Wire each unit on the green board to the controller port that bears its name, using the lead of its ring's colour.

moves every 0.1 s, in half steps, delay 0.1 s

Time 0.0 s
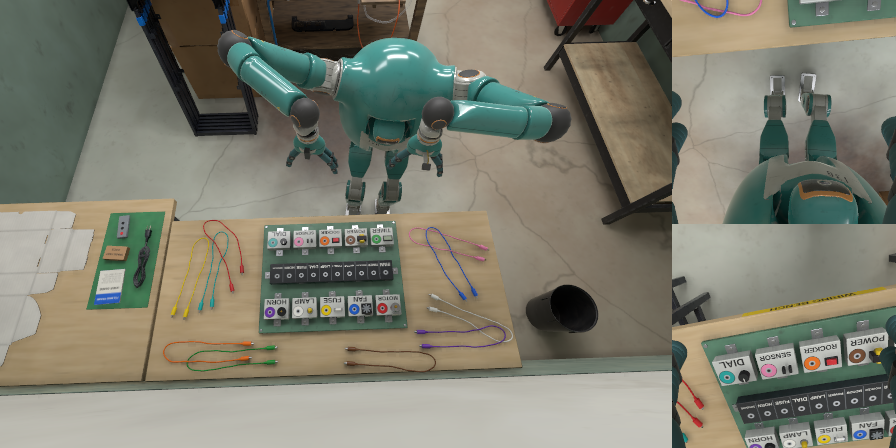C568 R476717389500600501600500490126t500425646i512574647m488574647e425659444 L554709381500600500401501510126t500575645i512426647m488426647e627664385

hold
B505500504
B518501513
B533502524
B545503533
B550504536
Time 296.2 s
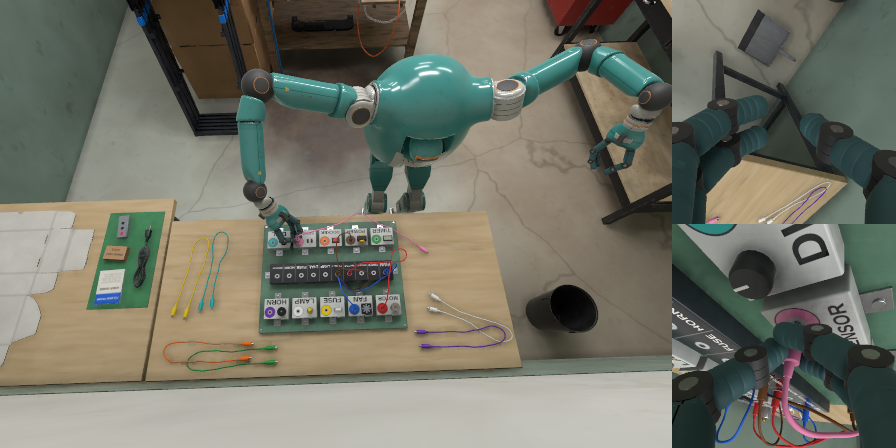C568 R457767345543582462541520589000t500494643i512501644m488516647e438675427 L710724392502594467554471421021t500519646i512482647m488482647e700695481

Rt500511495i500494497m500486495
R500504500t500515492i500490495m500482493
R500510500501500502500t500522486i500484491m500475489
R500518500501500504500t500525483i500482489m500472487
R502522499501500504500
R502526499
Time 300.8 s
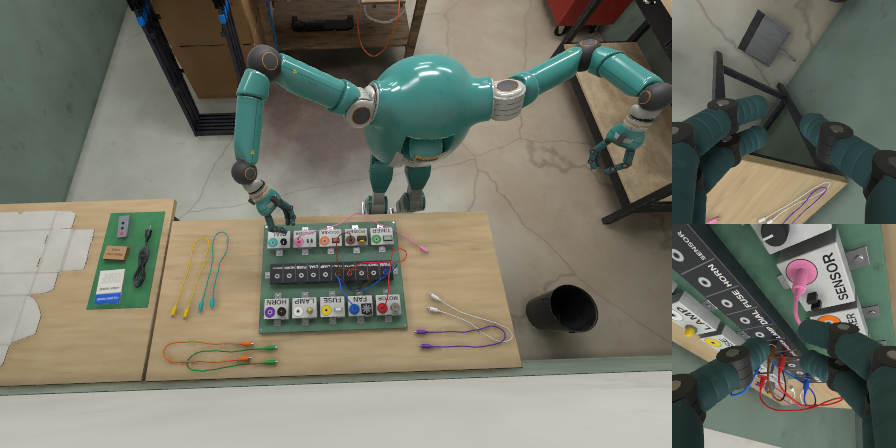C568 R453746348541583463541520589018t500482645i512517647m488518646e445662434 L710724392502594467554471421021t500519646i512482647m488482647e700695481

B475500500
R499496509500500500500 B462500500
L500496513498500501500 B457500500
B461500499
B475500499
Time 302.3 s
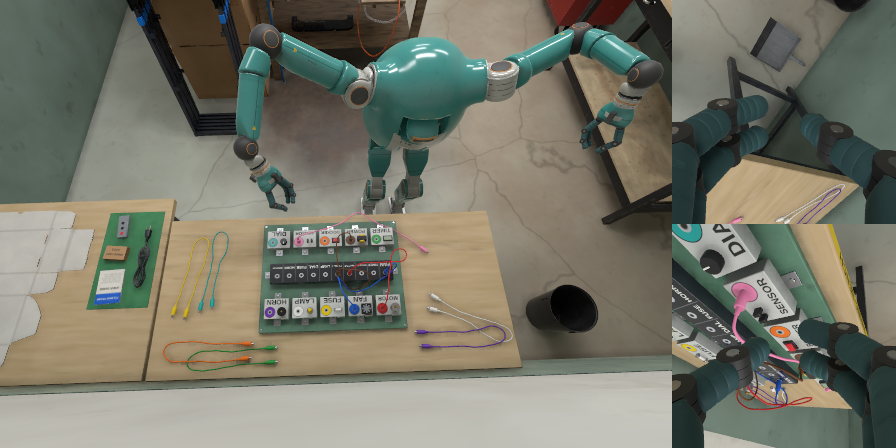C568 R452746369541583463541520589018t500482645i512517647m488518646e444662454 L709724412502594467554471421021t500519646i512482647m488482647e699695501

R522506476496512489500
R533510460496518480500
R546512447495526472500
R558512439495532466500
R568510431496538457500e472556480
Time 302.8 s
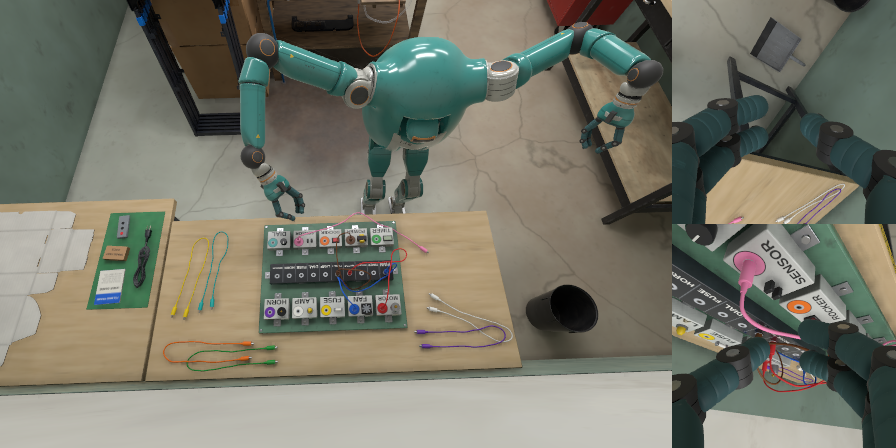C568 R461748359548574452559514580018t500482645i512517647m488518646e441667452 L709724413502594467554471421021t500519646i512482647m488482647e699695501

R576506424500544449500e470566474
R588502421504548442500
R594500421510550434500
R600500425516550427500
R603496430524550425500
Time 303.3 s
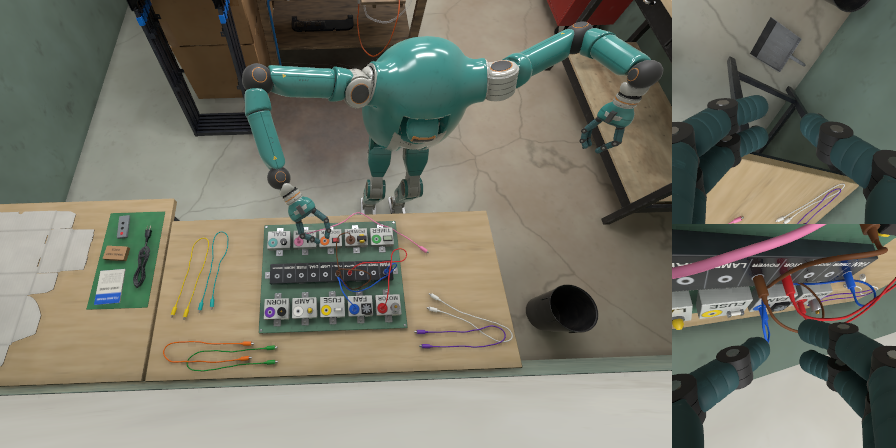C568 R484748338556548432583469546018t500482645i512517647m488518646e435685443 L709724413502594467554471421021t500519646i512482647m488482647e699695501

R609498441531548422500
R615500452539546420500
R617504466545542420500
R618506480549538425500
R621510496553534430500e535576434
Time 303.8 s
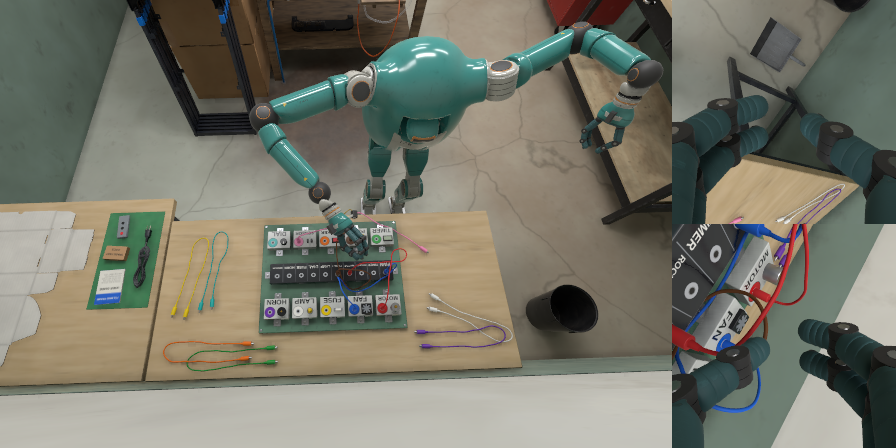C568 R515748325553534422544411491018t500482645i512517647m488518646e436707426 L709724413502594467554471421021t500519646i512482647m488482647e699695501

R621510511555530436500e542566436
R619510524555526444500e549558438
R612506535554522453500e553550443
R603508544552518460500e552544447
R592506548548514467500e550536454
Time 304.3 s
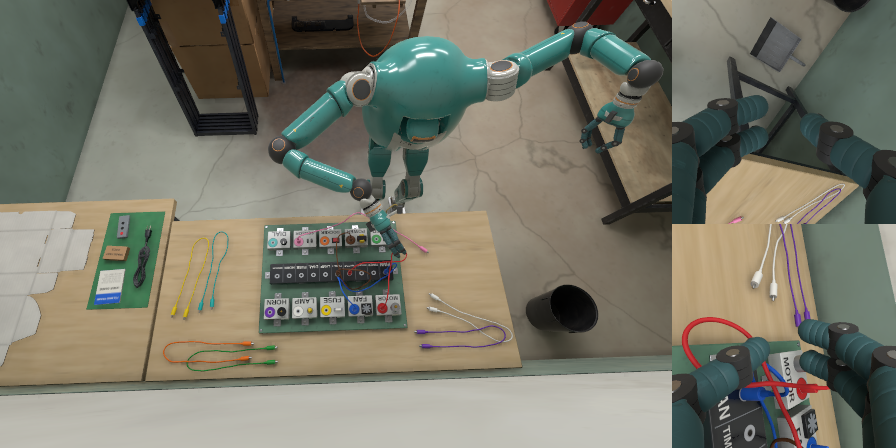C568 R548751331555545429487421440018t500482645i512517647m488518646e449725409 L709724413502594467554471421021t500519646i512482647m488482647e699695501

R581504549542512474500e548530461
R568500547535508480500
R554502543531506486500
R539500536524504490500
R525500523515502495500
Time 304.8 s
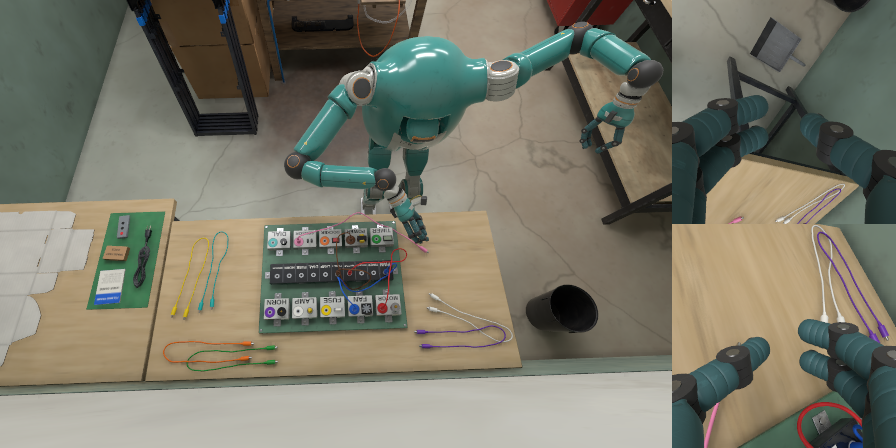C568 R567753344559556442467451419018t500482645i512517647m488518646e462733399 L709724413502594467554471421021t500519646i512482647m488482647e699695501

R513500513508502497500
R506500504
hold
hold
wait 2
R500478500t500499500i500501500m500501500
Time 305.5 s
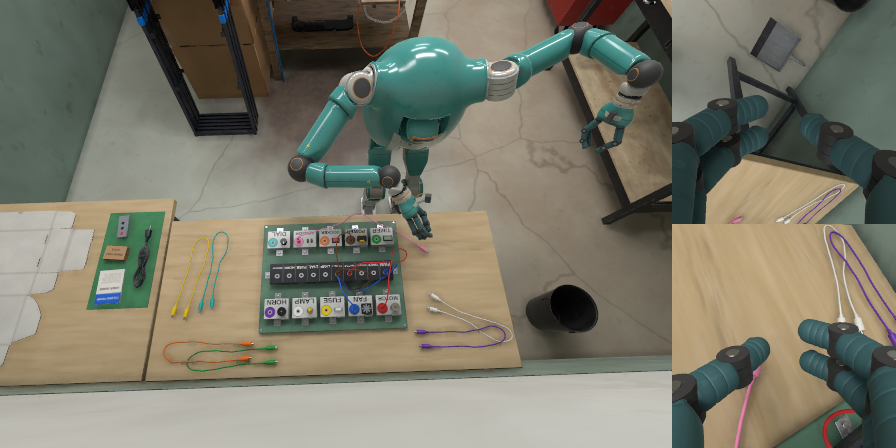C568 R570753346559558444465456417018t500482645i512517647m488518646e464734397 L709724413502594467554471421021t500519646i512482647m488482647e699695501

R500462500
R505482496t500499500
R508518491t500499500
R506558492
R504582494
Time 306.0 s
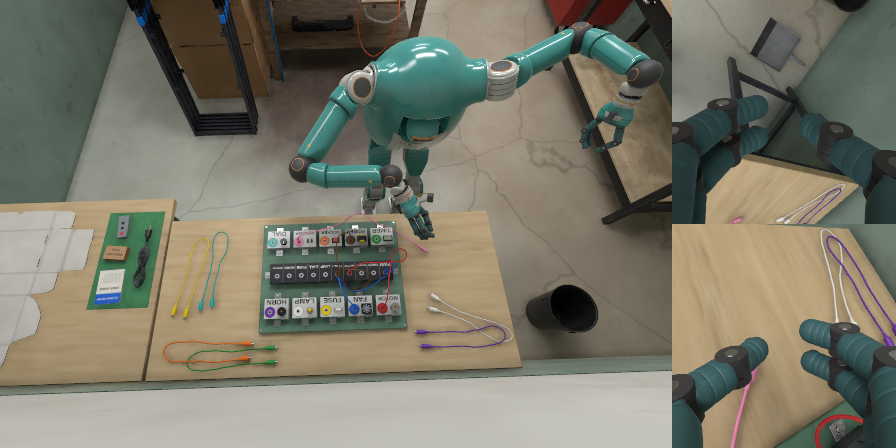C568 R571752345559558444465456417021t500481645i512518647m488519646e466733395 L709724413502594467554471421021t500519646i512482647m488482647e699695501

R504580499e502542518
R504562499
R506550494
R508542491
R504526494
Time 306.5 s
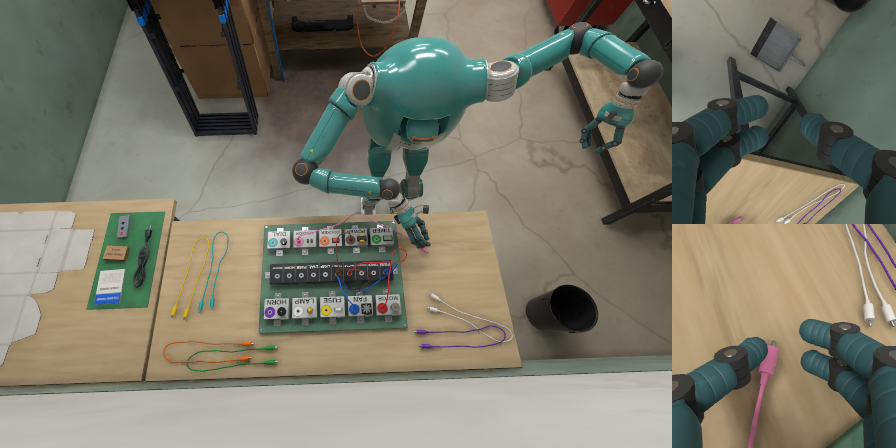C568 R572770344559558444465456417021t500480645i512518647m488519646e467744400 L709724413502594467554471421021t500519646i512482647m488482647e699695501

hold
hold
hold
R497520499
R495538497
R496540499
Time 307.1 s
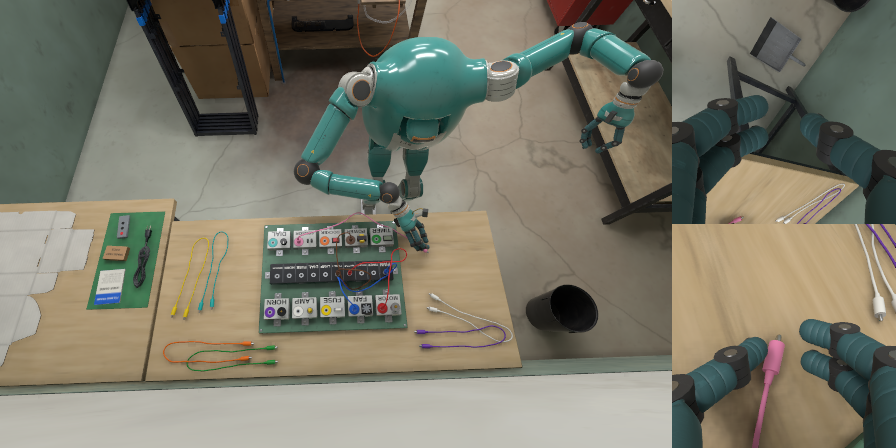C568 R572775343559558444465456417021t500480645i512518647m488519646e468746401 L709724413502594467554471421021t500519646i512482647m488482647e699695501

R497532499
R501528502
R501524502
R497522499t500501501i500496500m500496500
Rt500500502i500495500
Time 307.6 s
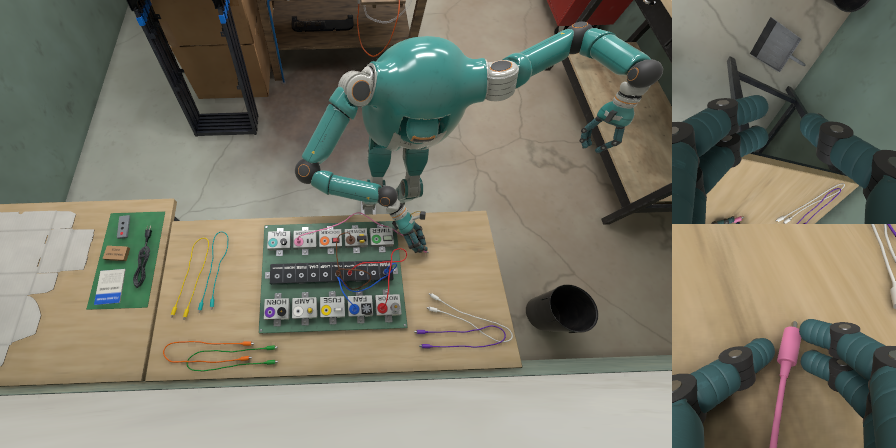C568 R572780344560557444465456417015t500486643i512518647m488519646e468751404 L709724413502594467554471421021t500519646i512482647m488482647e699695501

Rt500500502i500495500m500496500
Rt500499503i500495500m500495500
Rt500499503i500495500m500500501
Rt500494503i500495500m500501500
Rt500494502i500495500m500500499
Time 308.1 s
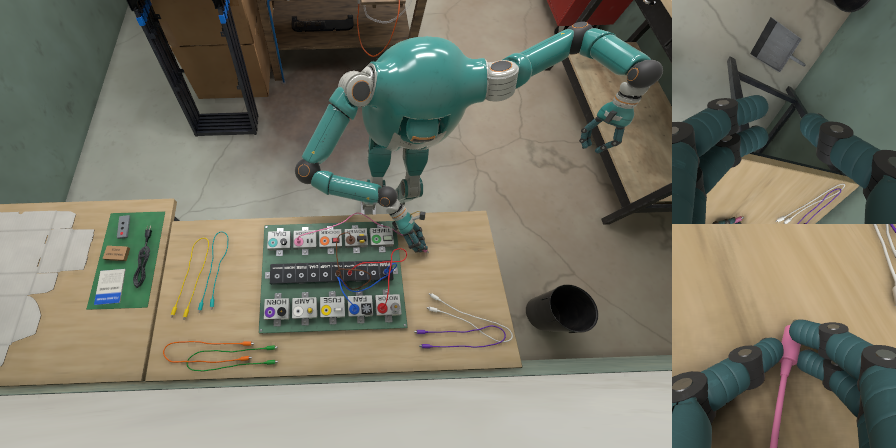C568 R572781344560557444465456417006t500491644i512512647m488516647e468751404 L709724413502594467554471421021t500519646i512482647m488482647e699695501

Ri500495500
Rt500497502i500499500
Rt500505499i500495497m500492498
Rt500513495i500489494m500486495
Rt500517491i500485492m500481492
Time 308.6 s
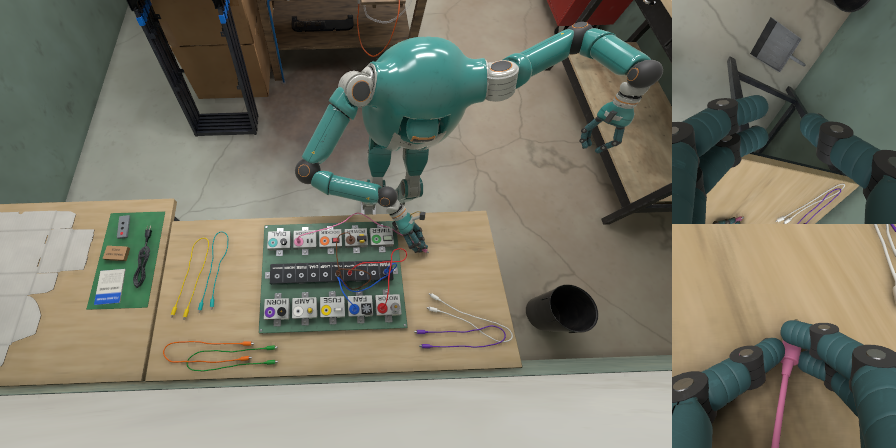C568 R572781344560557444465456417001t500493643i512505645m488516647e468751404 L709724413502594467554471421021t500519646i512482647m488482647e699695501

R495508497m500480492
R495488497m500479491e497486492
R495466497t500514493e495474485
R499448498t500512494i500492496m500481492e496470482
R500450500t500506498i500497499m500486495e497474484
